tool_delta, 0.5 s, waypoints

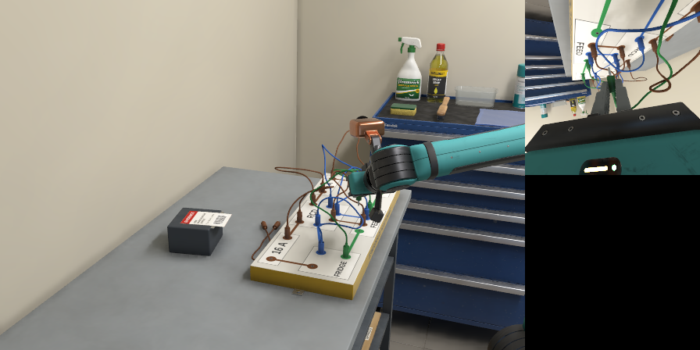R 232 547 1314, -16 58 80, -98 0 -19, 12. Base. Camera 703, 0 35 94, 100 1 0

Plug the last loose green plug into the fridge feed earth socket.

R533488538498493499488 B500500500
